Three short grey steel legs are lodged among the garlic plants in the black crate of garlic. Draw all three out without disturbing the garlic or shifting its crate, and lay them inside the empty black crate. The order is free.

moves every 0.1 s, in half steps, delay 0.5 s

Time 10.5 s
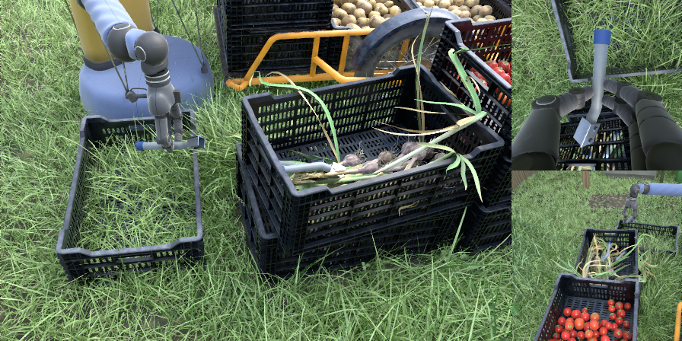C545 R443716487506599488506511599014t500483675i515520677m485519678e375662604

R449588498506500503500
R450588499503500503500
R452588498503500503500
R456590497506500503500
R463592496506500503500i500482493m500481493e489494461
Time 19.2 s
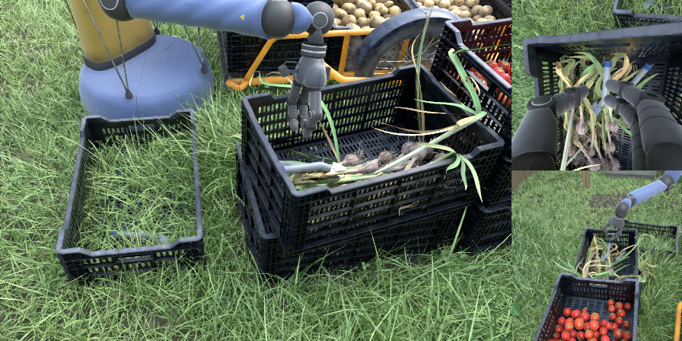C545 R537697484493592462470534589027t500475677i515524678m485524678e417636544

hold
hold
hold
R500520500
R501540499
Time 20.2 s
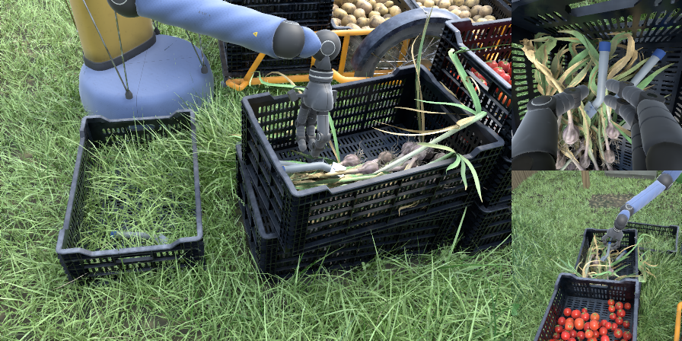C545 R541714485494593463470534589027t500475677i515524678m485524678e421633543

R500512494
R499506499
hold
hold
hold
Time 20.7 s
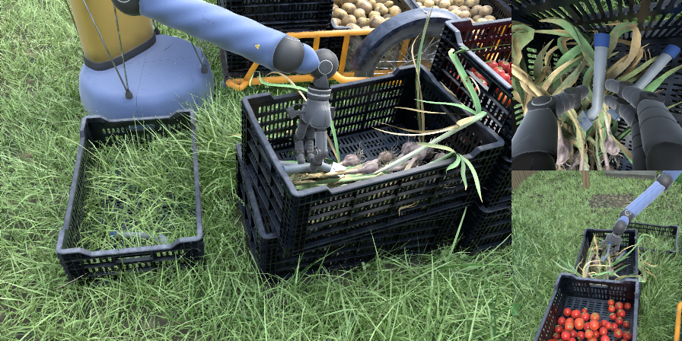C545 R541724482494593463470534589027t500475677i515524678m485524678e423632543

Rt500506500i500495500m500495500
hold
Rt500501500i500499500m500499500
Rt500504497i500497498m500496498
Rt500504498i500496498
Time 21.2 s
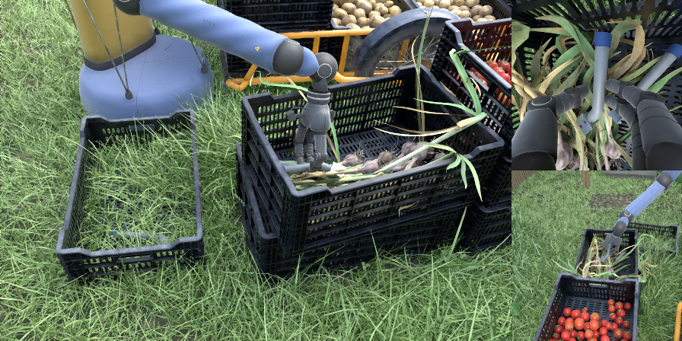C545 R540725482495593463470534589027t500475677i515524678m485524678e424632543

Rt500507498i500493498m500493498
Rt500507499
Rt500507498i500493498m500492498
Ri500492498
Rt500507497m500491497
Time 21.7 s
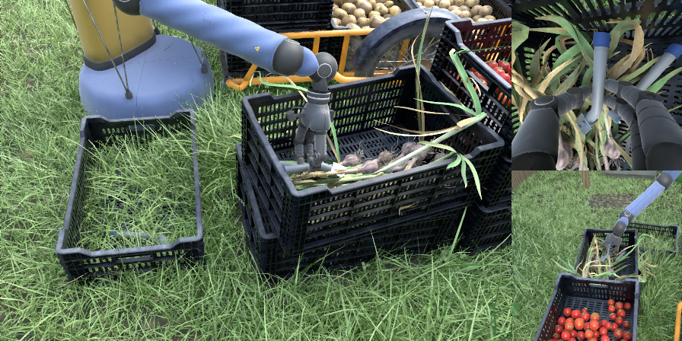C545 R540725482495593463470534589018t500481676i515521678m485522678e424632543

Rt500508497i500491497
Rt500509496i500490497m500490497
Rt500510496
Ri500489497m500489497
Rt500511496
Rt500512495i500488496m500488496
R500494500
R499488499t500513494i500487495m500487495
R497482497
R497478500t500515494i500486495m500487496
R497474500
R500464500t500516493i500485494m500486495
R500460500t500517493m500485495
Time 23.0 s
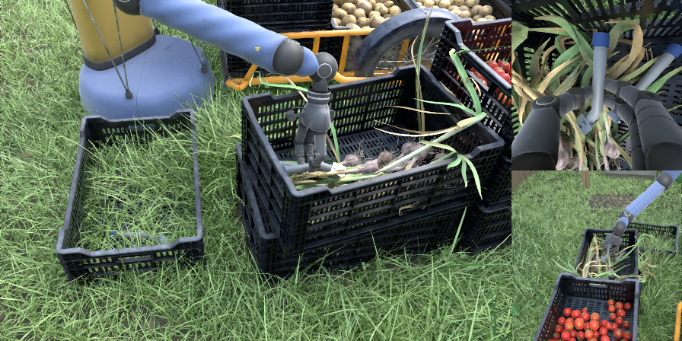C545 R540725482495593463470534589016t500482676i515520678m485520678e423632543

R499474501t500518492i500484494
Rt500519492m500484494
R500496500t500519491i500483494
hold
R501488501t500521490i500482493m500483493
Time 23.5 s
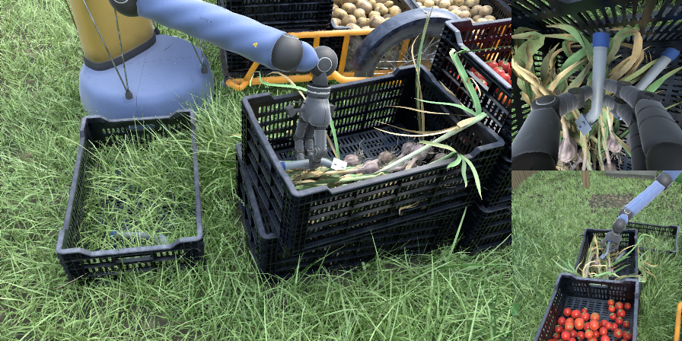C545 R540718481495593463470534589015t500482676i515520678m485520678e421633542

R503464500
R503438497t500522490i500481492m500482493
R504412496
R500398497
R490390501500502500500
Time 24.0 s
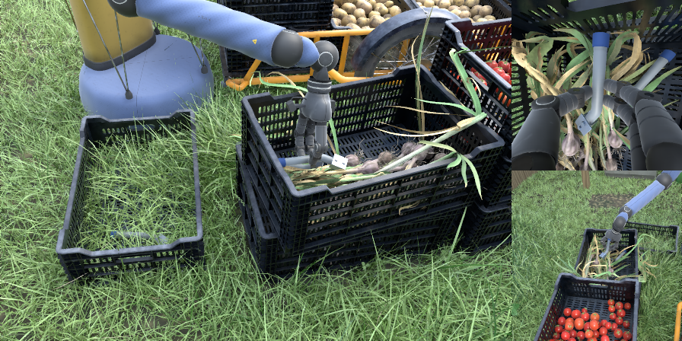C545 R540717481495593463470534589015t500482675i515520678m485520678e421633542

R470400506
R438426516
R412456526500500500500
R397482532
R392494533e404546534
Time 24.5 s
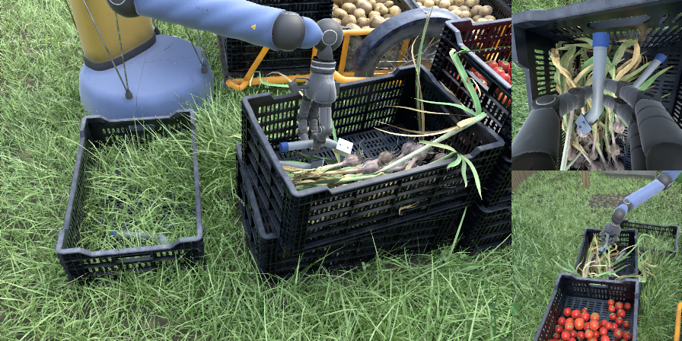C545 R540696480495593463470534589015t500482676i515519678m485519678e420634543

R391500532499500501500e401540534
R391502532
R392500533500502500500
R392500533500502500500
R391500532
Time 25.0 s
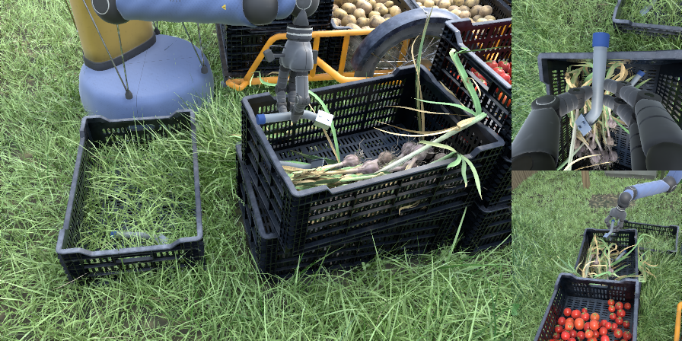C545 R520682486497593463471534589015t500482676i515519678m485519678e400646552

R391500532499500501500
R392500533
R392502533500500500500
R394506532
R394510532
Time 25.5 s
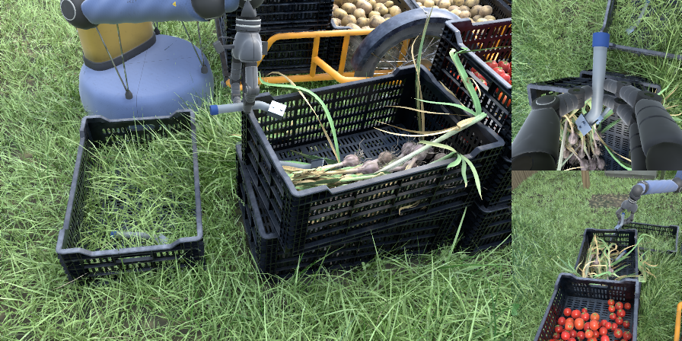C545 R490682494498593463471535589015t500482676i515519678m485519678e374655566

R395520531500502500500e397496551
R398532531e390488546
R404546528499500499500e389480539
R412556526e389472523
R421570523e391464502
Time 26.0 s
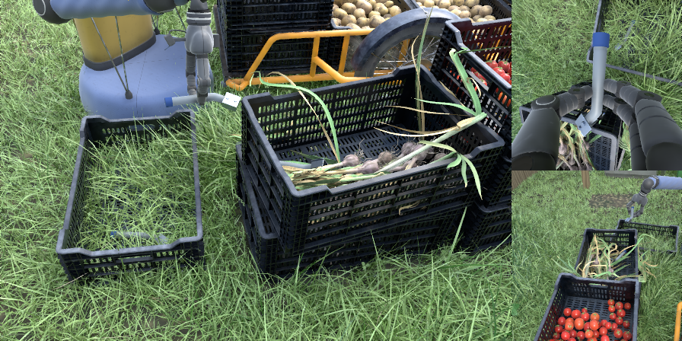C545 R458684503499593463471536589015t500482676i515519678m485519678e349659583

R431580520500500500500
R441588516
R453592513500500497500
R463598512e434444425
R465602513500498497500
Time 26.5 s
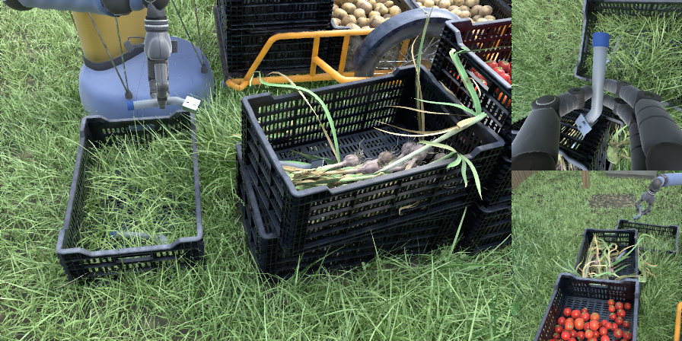C545 R435696510500593462472536589015t500482676i515519678m485519678e318652589

R467602511
R468600510502500496500e486476464
R470600511e496490484
R470602511e505498490
R470602509e510506496
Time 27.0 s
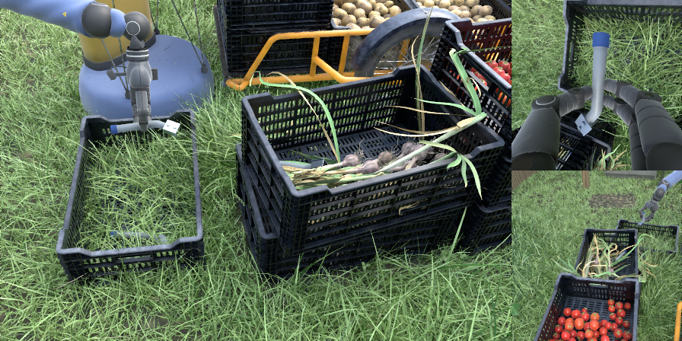C545 R420723514501592462473537589015t500482676i515519678m485519678e296635567

R473602509500500497500e515514505
R477602507e524520511
R481602506e532526514
R487604506499498499500e542532519
R488604505
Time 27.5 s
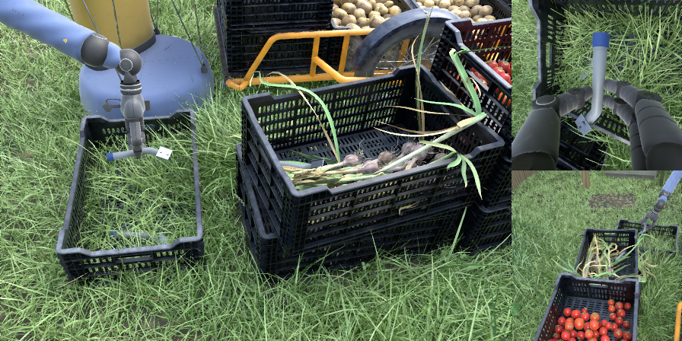C545 R411755517502593462473537589015t500482676i515519678m485519678e296632559

R493598504
R494586503
R500566503
R500546500
R499522501
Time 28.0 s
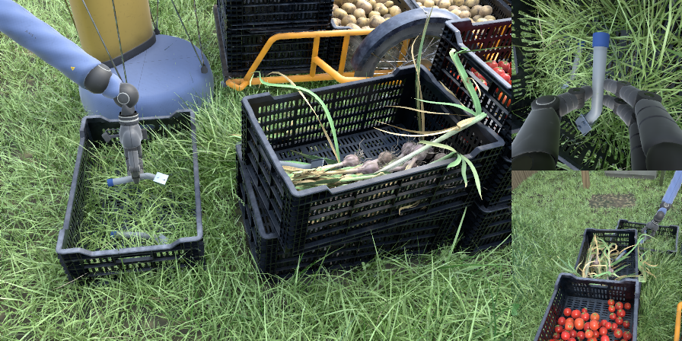C545 R406782518504592462473538589015t500482676i515519678m485519678e307639563

R500502500
hold
hold
hold
R500500500
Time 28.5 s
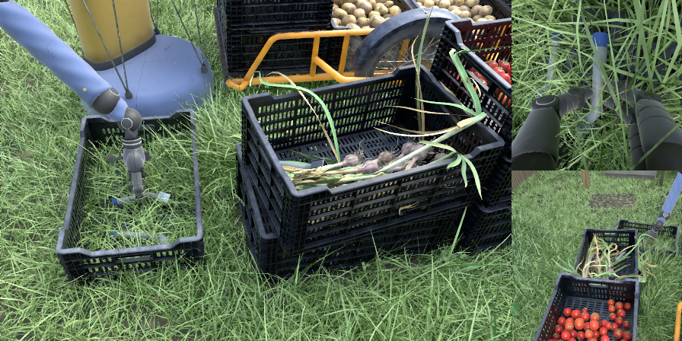C545 R405802518504592462473538589015t500482676i515519678m485520678e317645565

R500506500e507506510
R501508501
R500506500
R499506499
R499508501
R499508501
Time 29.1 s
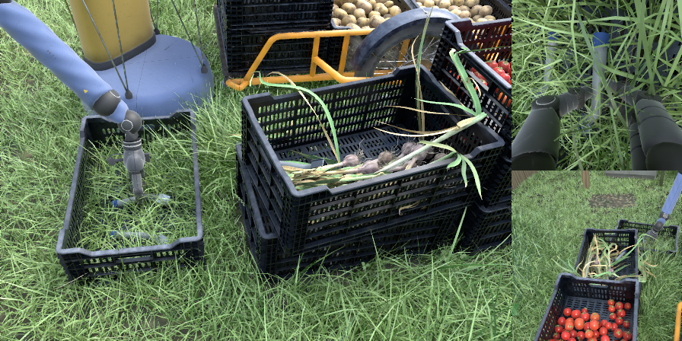C545 R405803518504592462473538589015t500482676i515519678m485519678e318646566

R500508500
R500496500
hold
hold
hold
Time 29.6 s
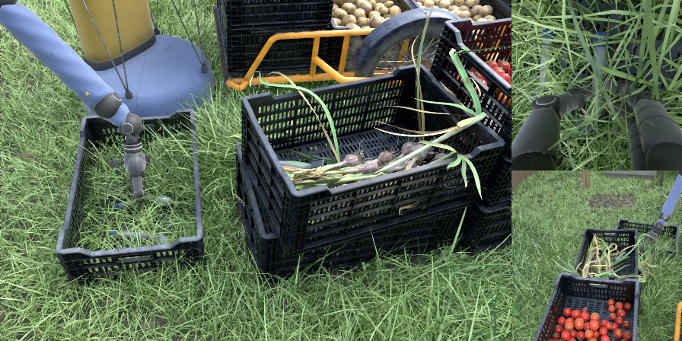C545 R405806518504592462473538589015t500482675i515520678m485519677e320647567

hold
hold
Rt500521490m500483494
R500494500t500510496i500491497m500492498
R500492500t500499500i500501500m500500501
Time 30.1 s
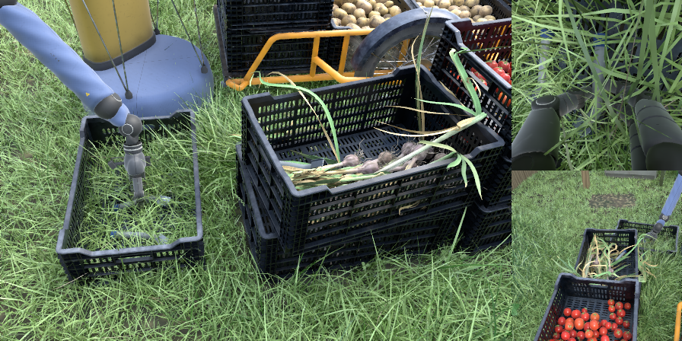C545 R405806518504592462474538589015t500482675i515519678m485519677e320647567

Rt500498500i500502500m500501500
Rt500498500i500503500m500502499
Rt500497500i500503500m500503499
Rt500493501i500506500m500507500
Rt500493500m500506500
Rt500494500
Rt500497500
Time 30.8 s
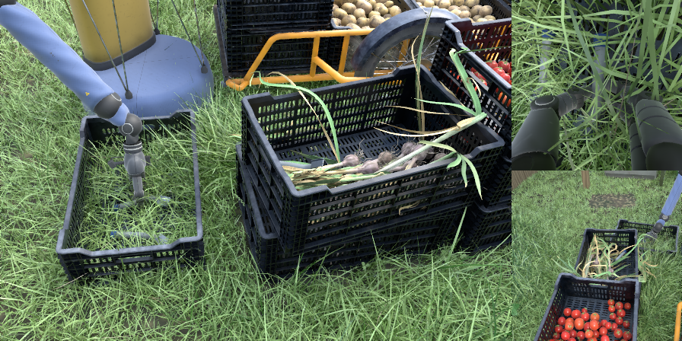C545 R405805518504592462473538589019t500480676i515522678m485521678e320647567

Rm500502501
Rm500502501
Rm500503501
hold
Rt500499500m500503501
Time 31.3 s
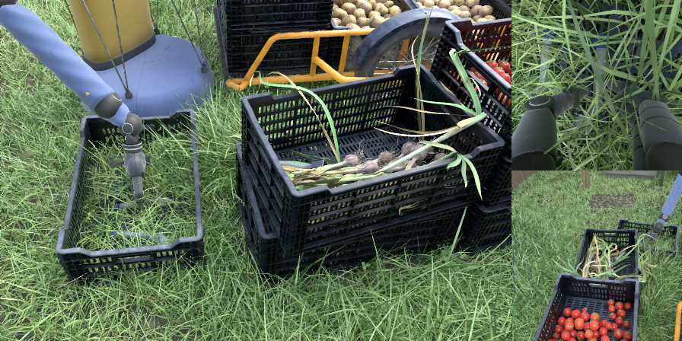C545 R405805518504592462473538589033t500471676i515528678m485527677e320647567

hold
Rm500504501
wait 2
Re503498489
Rm500504502e507490466
Re511484450
Re515482445
Rm500505501e517482447
R501500499e519484447
Re521484449
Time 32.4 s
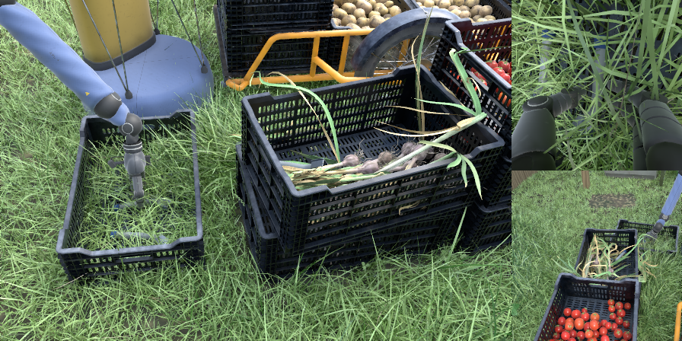C545 R405805518504592462473538589035t500470676i515528678m485527678e320646563

Re523484451
Rm500506502e526482454
Re529482455
Re530484456
Re530484459
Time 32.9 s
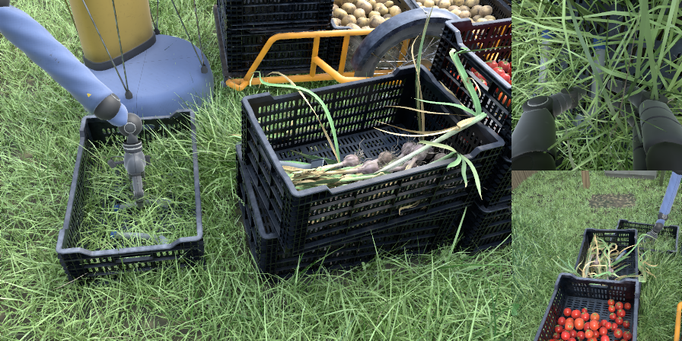C545 R405805518504592462473538589035t500470676i515528678m485527678e323640549

Re533484462
Re536484462
Re538486465
Rm500506502e540486466
Re541486468
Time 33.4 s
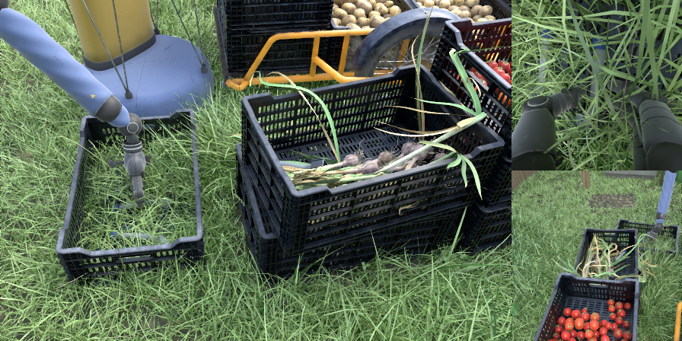C545 R405805518504592462473538589035t500470676i515528678m485527678e330635536

Re542488469
Re542488472
Re544488474
R503500500500500500500m500506502e546488477
Re549488477
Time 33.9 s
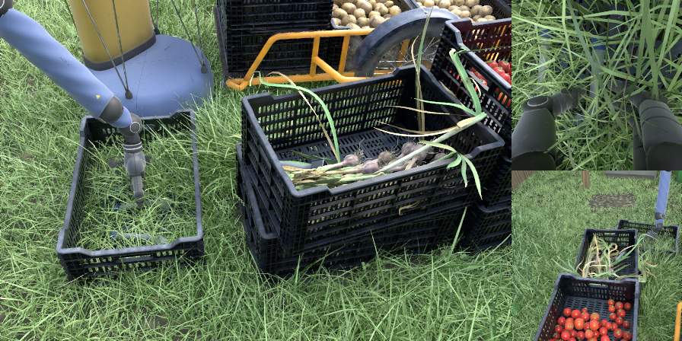C545 R405805518504592462473538589035t500470676i515528678m485527678e339631526

Re551490478
Rm500506502e550492481
Re553492484
R503500503m500507502e553492487
Re554492488
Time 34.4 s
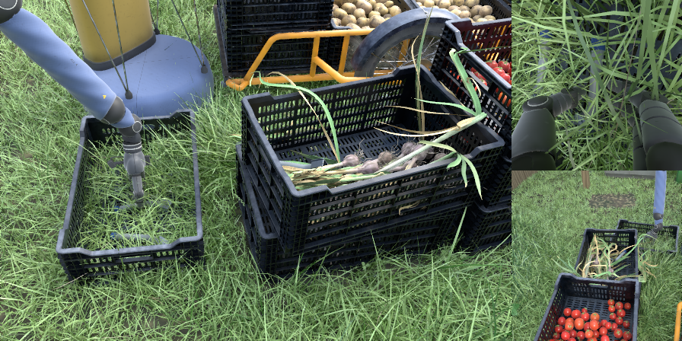C545 R405805518505592462474538589035t500470676i515528678m485528678e350626518

Re557492491
Re558492493
Re560494494
Rm500507501e560494497
Re559496500
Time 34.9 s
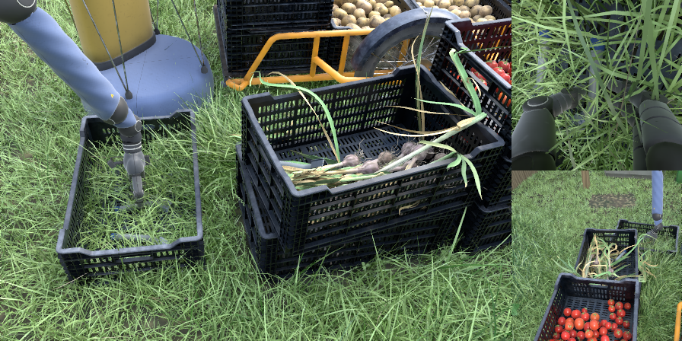C545 R405805518505592462474538589035t500470676i515528678m485528678e363623512

Ri500499500m500505501e561496501
R504486502t500501500i500498499m500499500e556484493
R507460502t500507498i500494498m500494499e532468476
R508432500t500514496i500489497m500487497e505450458
R507410499t500516495i500487497m500486496e488436446
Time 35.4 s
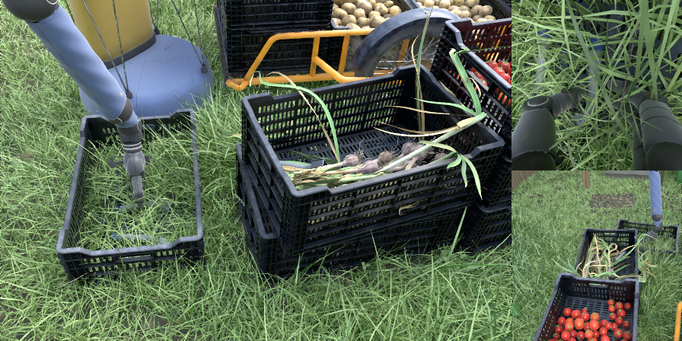C545 R405805518505592462474538589035t500470676i515528678m485528678e378620510

R516398499t500495502i500504502m500503501e484430444
R520394498e483428445
R527394497501504501500e480430451
R531396496503506503500e479434457
R537398496504510504500e478442464
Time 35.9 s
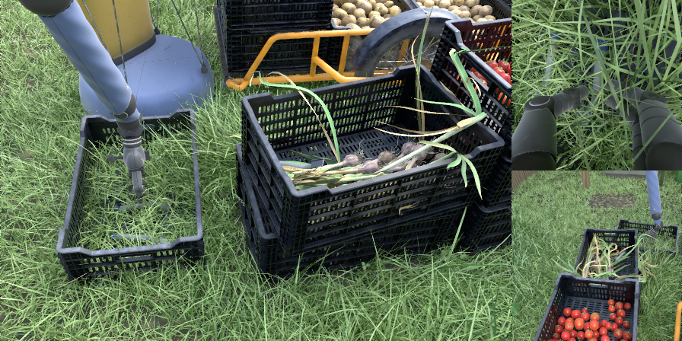C545 R406794518505592462473538589017t500480674i515520676m485520676e383609501

R544400495505514506500e480452472
R551400494504516507500e491460478
R556402493505518509500e506466483
R560406491505518509500e519468485
R560408491505518509500e530470489
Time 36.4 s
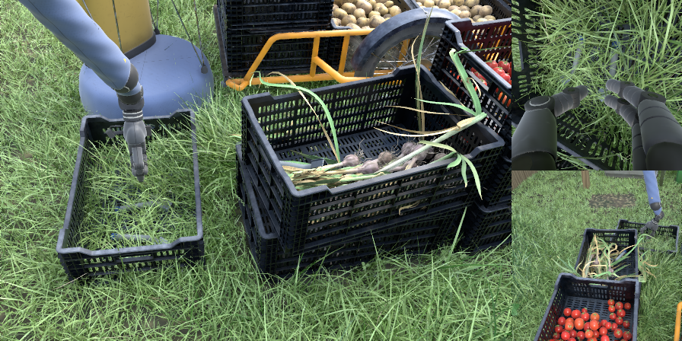C545 R412766517502593463476536590030t500473676i515526678m485525678e377590488

R563408491505518509500e540470490
R564408493505516509500e547468492
R564408493505516509500e551466494
R563408491504518510500
R563408491505518509500
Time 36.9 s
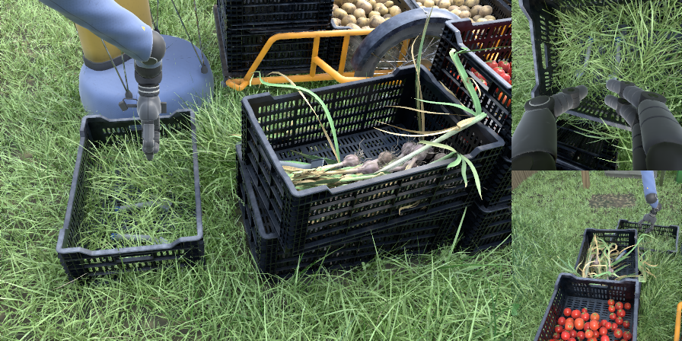C545 R426741515492595469487530594031t500473676i515526678m485526678e378579482

R564408493505518509500
R563408491505518509500
R564410493505516509500e555458498
R568416492507516510500e572440499
R575422491507518510500e589422503
